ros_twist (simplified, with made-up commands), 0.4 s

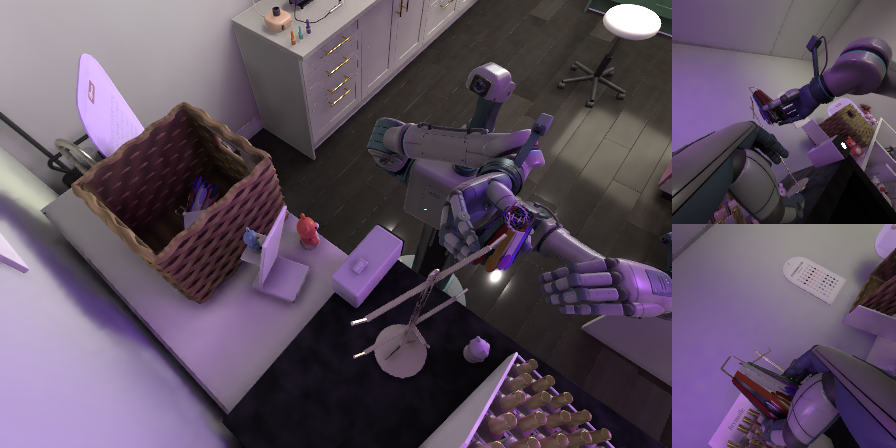R 504 149 1698, 74 63 23, 63 -77 10, 45, tips 16 14 122, 21 74 123, 4 74 123, -12 74 119, -28 75 108. L 429 259 1560, 39 -67 -63, -40 49 -77, 50, tips 15 -15 122, 21 -80 123, 4 -80 123, -13 -81 119, -28 -82 106. Camera 769 135 2111, -38 -33 -86, -59 81 -5

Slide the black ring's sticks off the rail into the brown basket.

right_twist: {linear: {x: -0.006, y: -0.182, z: -0.010}, angular: {x: -0.33, y: 0.22, z: -0.10}}
right_gripper: {position: 0.031}
right_thumb: {thumb_x: 0.000, thumb_y: 0.000, thumb_z: 0.000}
right_index: {index_x: 0.000, index_y: 0.000, index_z: 0.000}
right_middle: {middle_x: 0.000, middle_y: 0.000, middle_z: 0.000}
right_ring: {ring_x: 0.000, ring_y: 0.000, ring_z: 0.000}
right_little: {little_x: -0.001, little_y: 0.010, little_z: -0.001}
left_twist: {linear: {x: 0.000, y: 0.000, z: 0.000}, angular: {x: 0.00, y: 0.00, z: 0.00}}
left_gripper: {position: 0.050}
left_thumb: {thumb_x: 0.000, thumb_y: 0.000, thumb_z: 0.000}
left_index: {index_x: 0.000, index_y: 0.000, index_z: 0.000}
left_middle: {middle_x: 0.000, middle_y: 0.000, middle_z: 0.000}
left_ring: {ring_x: 0.000, ring_y: 0.000, ring_z: 0.000}
left_little: {little_x: 0.000, little_y: 0.000, little_z: 0.000}
